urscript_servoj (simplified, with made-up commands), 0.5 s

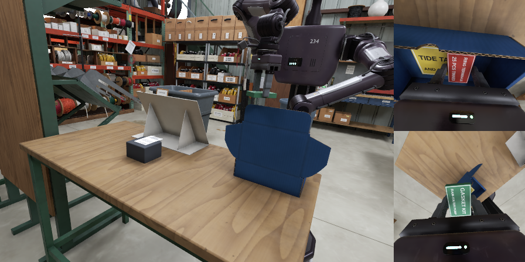R joints 119 5 -123 69 -72 37 14, 577 -54 352, 0 0 -100, -68 -73 0, 54. L joints 71 18 -111 86 -53 -34 154, 473 44 33, 31 0 -95, 0 100 0, 60. Torso joints 895. Base. Camera 1330 158 427, -82 -50 -29, -54 84 6
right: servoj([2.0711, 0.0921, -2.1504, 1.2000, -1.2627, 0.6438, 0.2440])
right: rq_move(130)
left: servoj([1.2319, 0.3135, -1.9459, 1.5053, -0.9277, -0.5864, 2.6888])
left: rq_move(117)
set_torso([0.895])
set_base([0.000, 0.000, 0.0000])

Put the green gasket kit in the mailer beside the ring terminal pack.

right: servoj([2.0709, 0.0911, -2.1512, 1.1981, -1.2629, 0.6448, 0.2430])
right: rq_move(153)
left: servoj([1.2329, 0.3142, -1.9466, 1.5058, -0.9281, -0.5849, 2.6892])
left: rq_move(106)
set_base([0.000, 0.000, 0.0001])
